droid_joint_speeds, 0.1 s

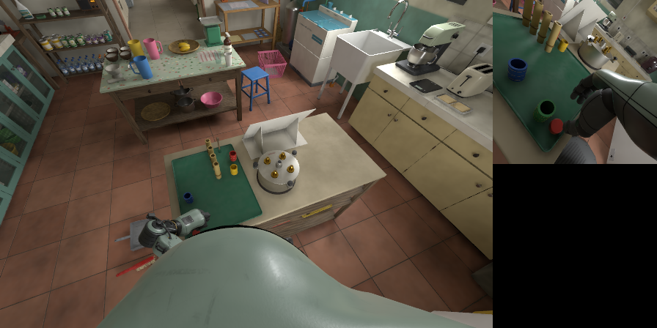R joints -47 -2 102 -39 -107 96, 415 172 876, 2 -1 -100, 53 -85 2, 55, tips 19 19 149, 31 94 150, 8 93 150, -13 48 79. Torso joints 773. Base. Head -9 54. Camera 102 -12 1743, 58 -10 -81, -16 -99 0

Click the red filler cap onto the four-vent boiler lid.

[-0.07, 0.04, -0.31, 0.06, 0.18, 0.23, 0.52, 0.000, 0.000, 0.000, 0.000, 0.000, 0.000, 0.000, 0.000, 0.000, 0.000, 0.000, 0.000, 0.000, 0.000, 0.000, 0.00, 0.00, 0.00]
